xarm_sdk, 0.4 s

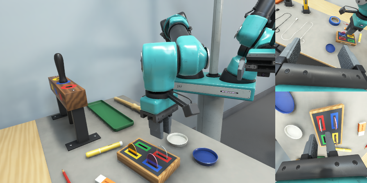R 810 34 113, -1 0 -100, 98 -19 -1, 22. L 604 243 236, 93 -7 -36, -8 -100 0, 94. Camera 1177 225 366, -78 -55 -32, -56 83 -7
right.set_servo_cartesian([809.9, 33.5, 113.3, -179.6, 0.1, 79.2])
right.set_gripper_position(203)
left.set_servo_cartesian([603.5, 243.4, 236.0, 180.0, -68.9, -4.6])
left.set_gripper_position(850)

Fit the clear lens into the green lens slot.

right.set_servo_cartesian([811.4, 35.2, 89.8, -177.8, -0.3, 79.2])
